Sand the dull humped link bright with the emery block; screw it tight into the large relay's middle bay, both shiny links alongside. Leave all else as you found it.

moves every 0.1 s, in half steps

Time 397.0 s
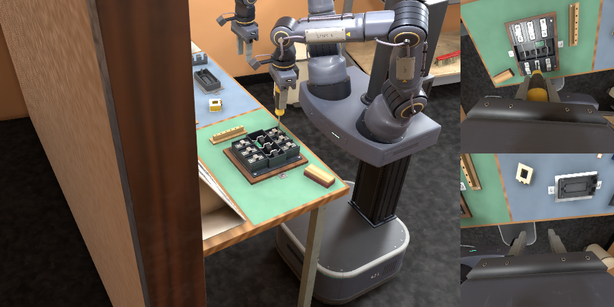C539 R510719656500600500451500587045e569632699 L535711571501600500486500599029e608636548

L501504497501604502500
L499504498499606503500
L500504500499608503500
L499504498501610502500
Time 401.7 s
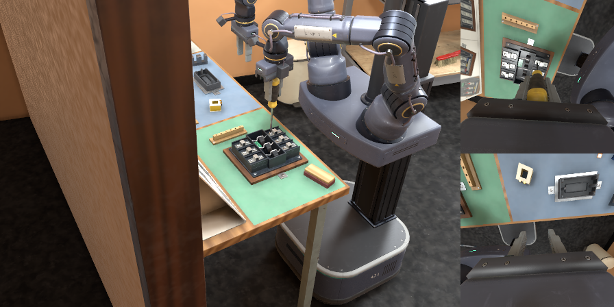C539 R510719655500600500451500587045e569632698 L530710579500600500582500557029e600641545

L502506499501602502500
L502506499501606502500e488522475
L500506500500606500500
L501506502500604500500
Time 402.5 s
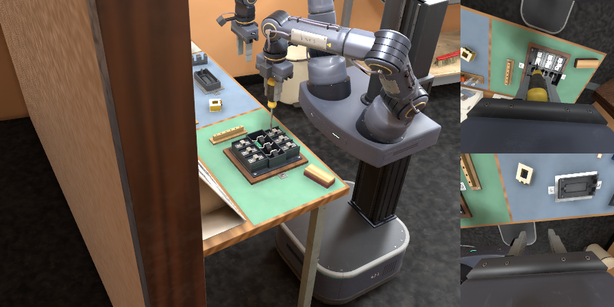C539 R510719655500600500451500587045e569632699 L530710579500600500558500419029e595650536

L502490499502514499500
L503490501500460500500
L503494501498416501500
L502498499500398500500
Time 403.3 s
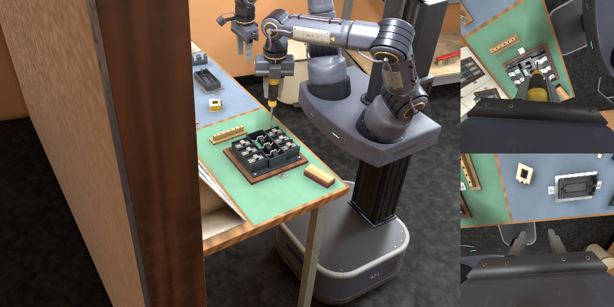C539 R510719655500600500451500587045e569632699 L530709579500600500600500509029e599643542

L503498501500398500500
L503498501500396500500
L504498500500394500500
L504498500500396500500e508490516
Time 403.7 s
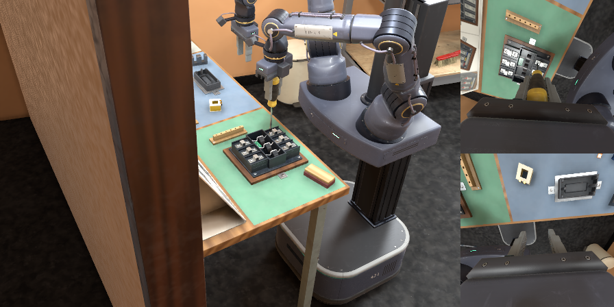C539 R510719655500600500451500587045e569632699 L530709579500600500564500577029e601639547

L503498501500396500500
L503498501500396500500
L503498501498396501500
L503498501498396501500
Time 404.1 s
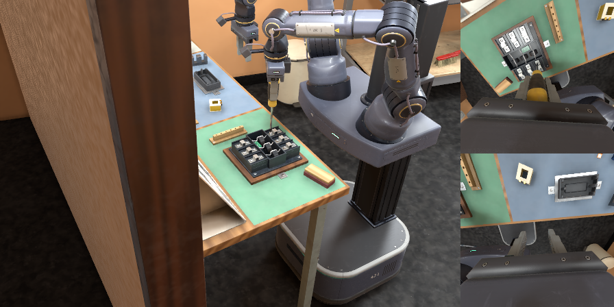C539 R510719655500600500451500587045e569632699 L530709579500600500489500599029e602637551

L503498501500396500500
L503498501501394502500
L502498499501396502500
L503498501500396500500e501494513
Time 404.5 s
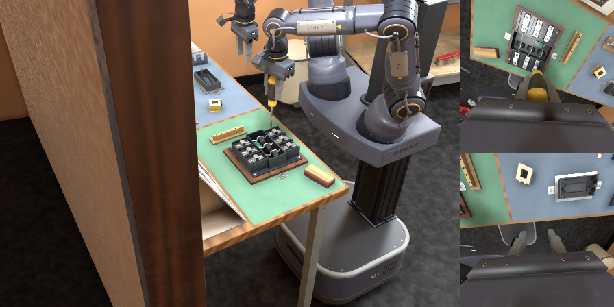C539 R510719655500600500451500587045e569632699 L530709579500600500421500562029e604635555

L501498502500396500500
L501500502500398500500
L500498500500396500500
L500498500500396500500
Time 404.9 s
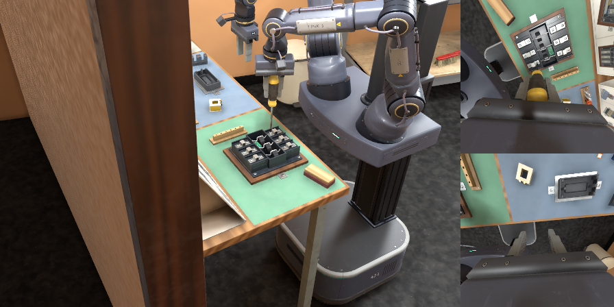C539 R510719656500600500451500587045e569632699 L530709579500600500401500487029e604634559

L502498499500404500500
L502498499499438503500
L502498499499480503500
L504498500500496500500
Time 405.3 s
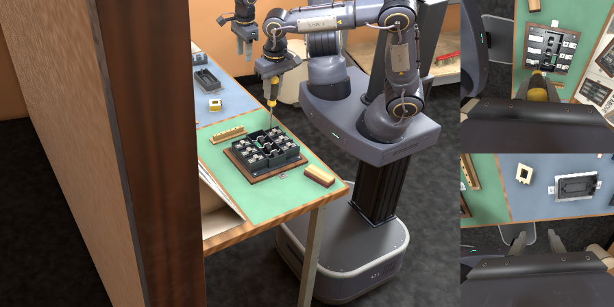C539 R510719656500600500451500587045e569632699 L530709579500600500417500444029e604633562

hold
L502498499
hold
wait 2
L503506501
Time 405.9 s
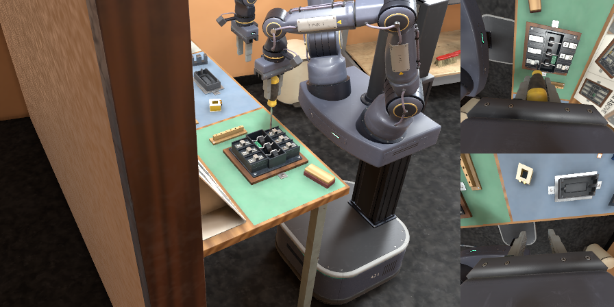C539 R510719656500600500451500587045e569632699 L530709579500600500418500443029e604633562

L503512503500508500500
L503510501500544500500
L502504499500582500500
L504504499500600500500
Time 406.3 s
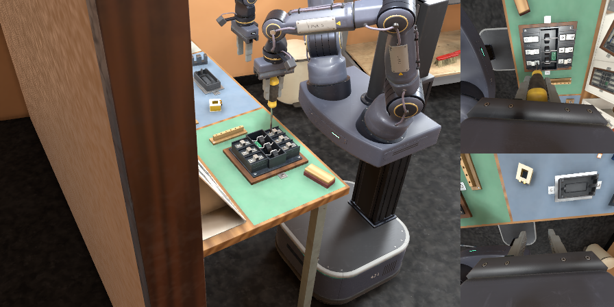C539 R510719656500600500451500587045e569632699 L530710580501600500404500473029e603633560

L504504499501606502500e498510473
L504504499501604502500
L503504497500604500500
L503504497500606500500
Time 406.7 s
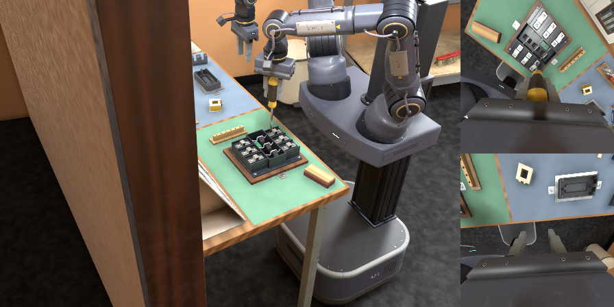C539 R510719655500600500451500587045e569632699 L530711580500600500413500549029e603635555

L503504497500606500500
L503504497500604500500
L501504497500606500500
L501504497501604502500
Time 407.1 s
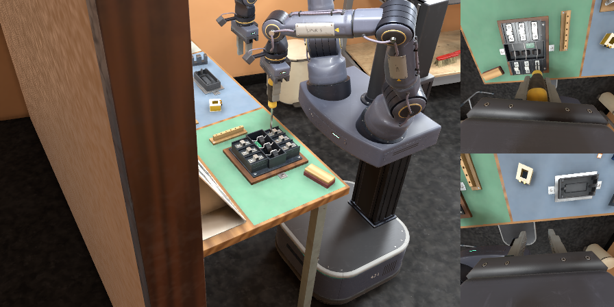C539 R510719655500600500451500587045e569632699 L530711579501600500475500597029e602637551

L502504499501606502500
L502504499499606503500e492514475
L502504499501604502500
L501504497501604502500
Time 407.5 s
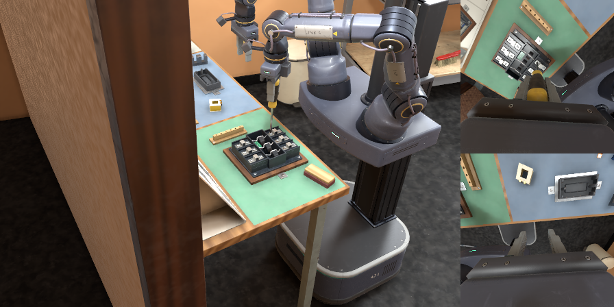C539 R510719655500600500451500587045e569632699 L530711579500600500551500586029e601640547

L500504500501606502500
L500504500500604500500
L500504500500604500500
L502504499501606502500
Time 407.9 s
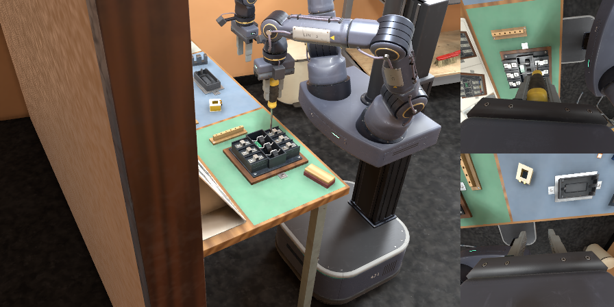C539 R510719655500600500451500587045e569632699 L530711579501600500597499523029e598643543

L502504499501604502500e491522471
L502504499501606502500
L500504500502608499500
L501504502500606500500
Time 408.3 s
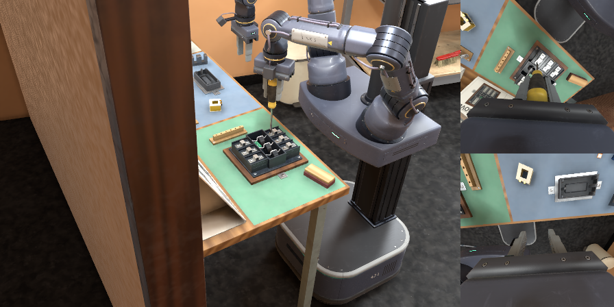C539 R510719655500600500451500587045e569632699 L530711579500600500585500447029e596647537

L503504501501598502500
L502498499503560501500
L502490499502514499500
L503490501500460500500
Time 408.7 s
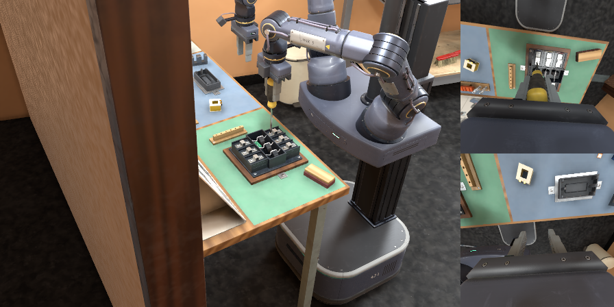C539 R510719655500600500451500587045e569632699 L530710579501600500553500415029e594650535

L504494500498418501500e510484515
L504496500500400500500
L501498497500396500500
L502498499500398500500
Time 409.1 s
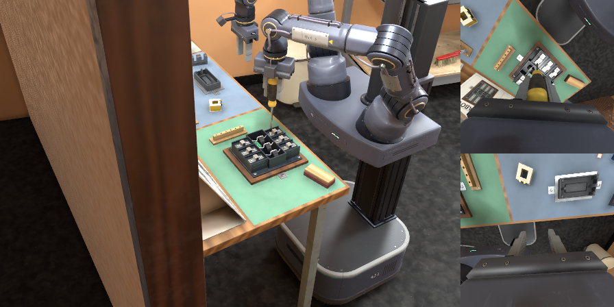C539 R510719655500600500451500587045e569632699 L530709579500600500596500470029e597646539

L504498499500398500500
L504498500498396501500
L503498501498396501500
L503498501500398500500e506488515
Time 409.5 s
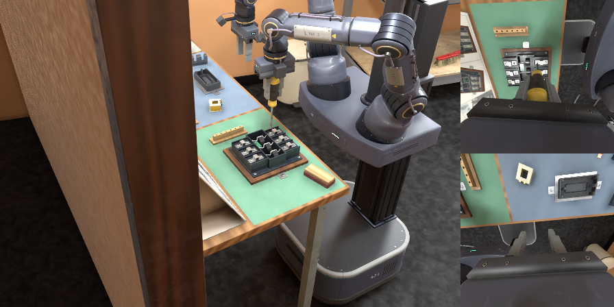C539 R510719655500600500451500587045e569632699 L530709579500600500588500547029e600641545

L503498501501398502500
L504498499500396500500
L504498500500398500500
L503498501500396500500
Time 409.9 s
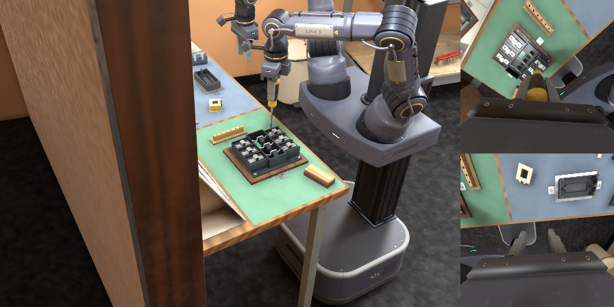C539 R510719655500600500451500587045e569632699 L530709579500600500529500596029e601638549

L503498501500396500500
L503498501500396500500
L503498501500396500500
L503498501501396502500e503494514
